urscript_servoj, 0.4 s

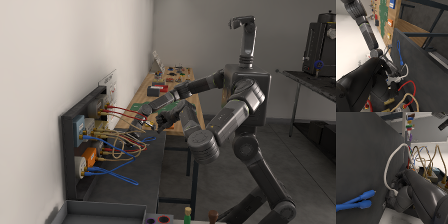R joints 63 31 -86 75 112 -25 -111, 576 -41 859, 68 24 -69, -34 94 0, 0, tips 17 37 107, 21 54 109, 7 45 63, -10 43 56, -22 42 51. L joints 52 46 -70 135 29 -57 -17, 400 56 984, 72 3 -69, -1 100 3, 13, tips 17 -28 106, 17 -67 108, 6 -43 74, -10 -40 66, -21 -39 60. Torso joints 347. Base. Camera 309 1445 1513, 3 -96 -29, -100 -4 4
servoj([1.1031, 0.5467, -1.5041, 1.3058, 1.9586, -0.4420, -1.9415]) # right
rq_move(255) # right
set_thumb([0.017, 0.037, 0.107]) # right
set_index([0.021, 0.054, 0.109]) # right
set_middle([0.007, 0.045, 0.063]) # right
set_ring([-0.010, 0.043, 0.056]) # right
set_little([-0.022, 0.042, 0.051]) # right
servoj([0.9081, 0.8085, -1.2240, 2.3541, 0.5070, -1.0035, -0.3051]) # left
rq_move(222) # left
set_thumb([0.017, -0.028, 0.106]) # left
set_index([0.017, -0.067, 0.108]) # left
set_middle([0.006, -0.043, 0.074]) # left
set_ring([-0.010, -0.040, 0.066]) # left
set_little([-0.021, -0.039, 0.060]) # left
set_torso([0.347])
set_base([0.000, 0.000, 0.0000])

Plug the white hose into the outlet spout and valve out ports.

servoj([1.0514, 0.4960, -1.4795, 1.2161, 2.0174, -0.4515, -2.0596]) # right
set_thumb([0.019, 0.046, 0.102]) # right
set_index([0.021, 0.046, 0.104]) # right
set_middle([0.007, 0.044, 0.063]) # right
set_ring([-0.010, 0.042, 0.056]) # right
set_little([-0.021, 0.041, 0.052]) # right
servoj([0.8638, 1.0109, -1.1916, 2.4080, 0.5705, -0.8348, -0.3355]) # left
rq_move(221) # left
set_middle([0.006, -0.044, 0.075]) # left
set_base([0.000, 0.000, -0.0005])
